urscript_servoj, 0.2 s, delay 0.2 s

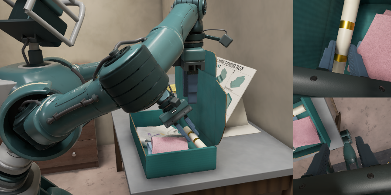R joints 128 48 -96 99 -61 107 -115, 405 -226 291, 0 1 -100, -18 -98 -1, 50. L joints 93 28 -99 109 60 -56 -6, 501 -11 73, 49 -38 -79, -84 4 -54, 24. Torso joints 270. Base. Camera 148 -862 497, 22 93 -29, 97 -24 -4
servoj([2.2321, 0.8420, -1.6752, 1.7331, -1.0587, 1.8728, -2.0128]) # right
rq_move(140) # right
servoj([1.6314, 0.4912, -1.7293, 1.9071, 1.0472, -0.9821, -0.1112]) # left
rq_move(198) # left
set_torso([0.270])
set_base([0.000, 0.000, 0.0000])

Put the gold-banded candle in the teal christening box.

servoj([2.2302, 0.8436, -1.6761, 1.7369, -1.0603, 1.8699, -2.0119]) # right
servoj([1.6174, 0.4873, -1.7545, 1.9009, 1.0163, -0.9589, -0.0945]) # left
rq_move(209) # left
set_torso([0.271])
